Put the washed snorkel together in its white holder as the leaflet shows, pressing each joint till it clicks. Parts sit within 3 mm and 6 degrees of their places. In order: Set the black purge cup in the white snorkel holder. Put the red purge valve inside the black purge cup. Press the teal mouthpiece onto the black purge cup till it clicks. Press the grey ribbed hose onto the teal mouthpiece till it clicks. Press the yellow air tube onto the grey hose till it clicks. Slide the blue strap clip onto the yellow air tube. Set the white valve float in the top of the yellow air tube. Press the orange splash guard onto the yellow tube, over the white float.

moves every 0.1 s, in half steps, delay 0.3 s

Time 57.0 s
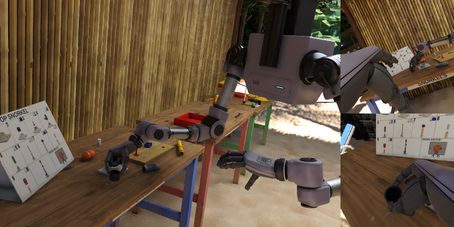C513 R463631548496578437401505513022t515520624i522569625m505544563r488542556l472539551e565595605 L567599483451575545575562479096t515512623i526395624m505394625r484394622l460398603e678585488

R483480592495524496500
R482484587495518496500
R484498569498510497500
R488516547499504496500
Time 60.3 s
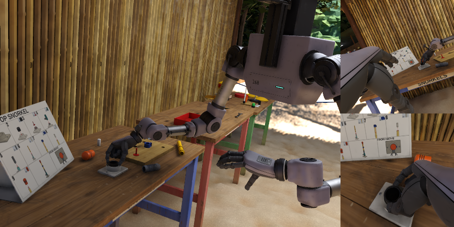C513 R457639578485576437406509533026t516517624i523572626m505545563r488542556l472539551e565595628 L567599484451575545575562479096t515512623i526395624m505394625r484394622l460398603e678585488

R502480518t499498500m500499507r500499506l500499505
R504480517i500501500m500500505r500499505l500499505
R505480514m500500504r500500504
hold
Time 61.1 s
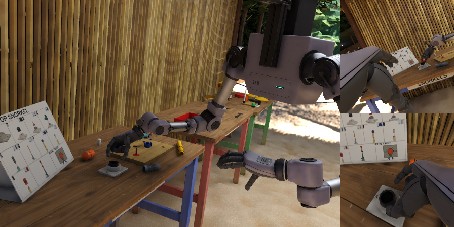C513 R458634582485576437406509533036t515511624i524581626m505543574r489540565l473537559e565594635 L567599484451575545575562479096t515512623i526395624m505394625r484394622l460398603e678585488

R511494512502504499500t500504500i499495500
R521488527504510495500t500508500i499492500
R534482542504518492500t500510500i499490500
R542476554506524491500t500510500i499489500
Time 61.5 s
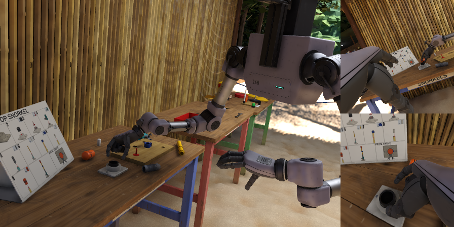C513 R459633583485576437406509533035t515511624i523580626m505543574r489540566l473537559e566594636 L567599484451575545575562479096t515512623i526395624m505394625r484394622l460398603e678585488

R551476564507528493500t500510500i499495500
R556476571507530495500t500503500i499496500
R556480575507532495500t500504500
R557482580505534497500t501503499i500494499
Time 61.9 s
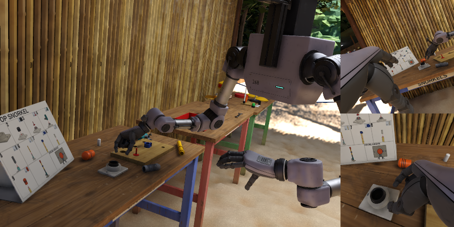C513 R468628595479580444414512550016t515524625i522567626m505543574r489540566l473537559e574592646 L567599484451575545575563479096t515512623i526395624m505394625r484394622l460398603e678585488

R554488579503534498500t500501500i500499500
R553494578503532498500t500501500
R548496574502532496500
R540498565502530496500
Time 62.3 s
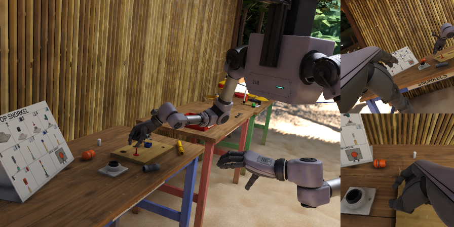C513 R480624612468582454429512570010t515528624i522563625m505543574r489540566l473537559e583586661 L567599484451575545575563479096t515512623i526395624m505394625r484394622l460398603e678585488

R524504546502524496500
R506514523502514496500
R493518505501508497500
R488518493
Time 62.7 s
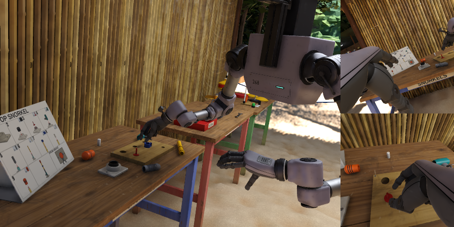C513 R488624627461584463446512584011t515528624i522565626m505543574r489540566l473537559e587578671 L567599484451575545575562479096t515512623i526395624m505394625r484394622l460398603e678585488

R491512494
hold
R500500500
hold
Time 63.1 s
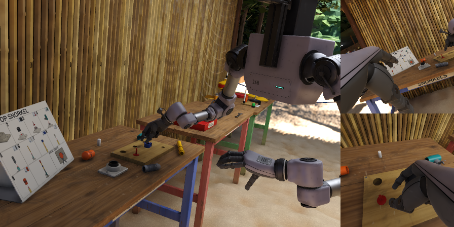C513 R486627627460584464450513586011t515528624i522565626m505543574r489540566l473537559e587581667 L567599484451575545575562479096t515512623i526395624m505394625r484394622l460398603e678585488

R498502497
R489512491
R480522485
R476526480
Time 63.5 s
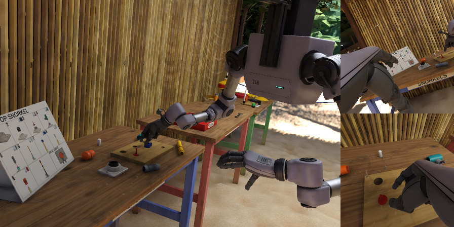C513 R486627627460585464450512585011t515528624i522565626m505543574r489540566l473537559e587582667 L567599484451575545575562479096t515512623i526395624m505394625r484394622l460398603e678585488

R478526481502500499500
R481522486
R485518489
R490512492
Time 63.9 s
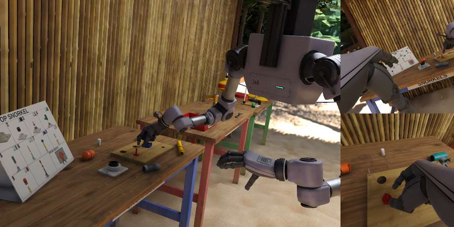C513 R481633623461585465450512585011t515528624i522565626m505543574r489540566l473537559e585588658 L567599484451575545575562479096t515512623i526395624m505394625r484394622l460398603e678585488

R495506496
R497502499
hold
R500500500
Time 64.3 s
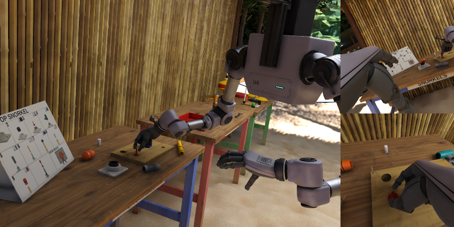C513 R479636621461585465450512586011t515528624i522565626m505543574r489540566l473537559e584590654 L567599484451575545575562479096t515512623i526395624m505394625r484394622l460398603e678585488

hold
Rt500502500i500498500
Rt500505500i500495500
Rt500505500i500495500
Rt500505500i500494500
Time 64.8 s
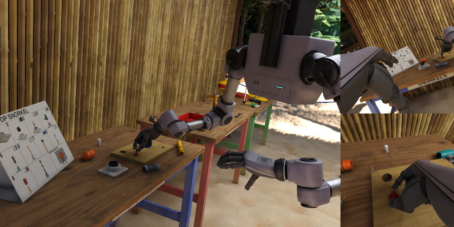C513 R479636621461585465450512586009t515529624i522564626m505543574r489540566l473537559e584590653 L567599484451575545575562479096t515512623i526395624m505394625r484394622l460398603e678585488

Rt500504500i500494500
Rt500504500i500494500
Rt500505500i500494500
Rt500503500
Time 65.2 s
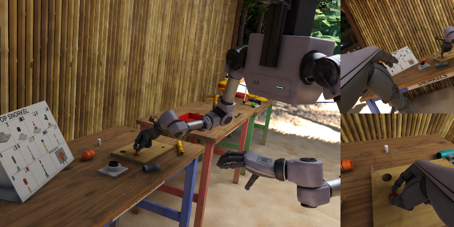C513 R479636621461585465450512586000t515535624i521556626m505543574r489540566l473537559e584590653 L567599484451575545575562479096t515512623i526395624m505394625r484394622l460398603e678585488

Rt500504498i499494497
Rt501508497i499490496m500500497r500500497l500500498
Rt502512495i499489494
Rm500500497r500500497l500500497
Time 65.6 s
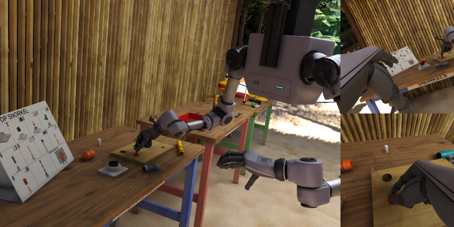C513 R479636621461585465450512586000t514536625i521553626m505543574r489540566l473537559e584590653 L567599484451575545575562479096t515512623i526395624m505394625r484394622l460398603e678585488

Rt503512496i499489495m500500497r500500497
Rt503511497m500500497l500500498
Ri499488496m500500497r500500497l500500498
R500498500
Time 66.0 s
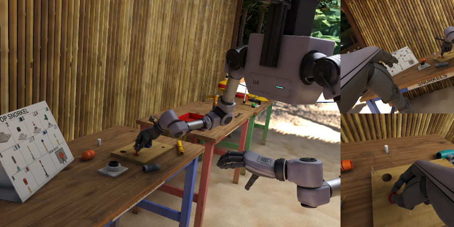C513 R479636621461585465450512586000t514538623i521553625m505543570r489540562l473537556e584590653 L567599484451575545575562479096t515512623i526395624m505394625r484394622l460398603e678585488

R500488500m500500497r500501497l500501498
R499476498
R494466487500498500500t504511497i499488495m500500497r500501498l500501498
R486462473498494501500
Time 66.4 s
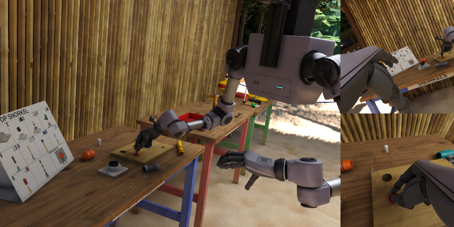C513 R479635621461585465450512586000t514538624i521553626m505543567r488541559l473538554e584590654 L567599484451575545575562479096t515512623i526395624m505394625r484394622l460398603e678585488

R474466448497490499500
R465476427497486499500m500501499r500501499l500501499
R458478415498486501500
R457480413499488503500
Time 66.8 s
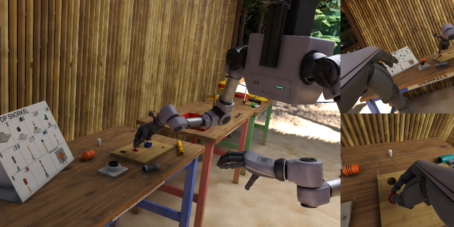C513 R475627613463585462445513582000t514538624i521553626m505543564r488542557l473539552e580591650 L567599484451575545575562479096t515512623i526395624m505394625r484394622l460398603e678585488

R456484414500490500500
R454488415502488496500
R455490417501486494500
R459492419501486494500
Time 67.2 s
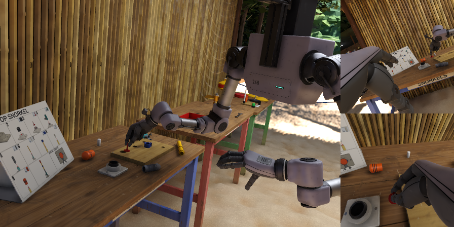C513 R465623593466584458438513577000t514538624i521553626m505544563r488542556l472540551e572596629 L567599484451575545575562479096t515512623i526395624m505394625r484394622l460398603e678585488

R469502437501488494500
R481514458501490497500
R492522481
R499522496500498500500
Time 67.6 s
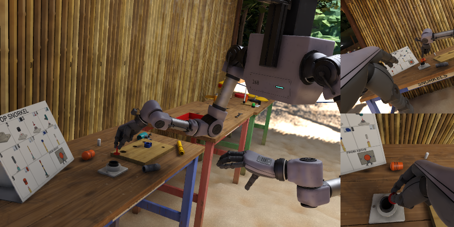C513 R458623578474586456431515571000t514538624i521553626m505544563r488542556l472540551e563595612 L567599483451575545575562478096t515512623i526395624m505394625r484394622l460398603e678585488

R501516502
hold
hold
hold
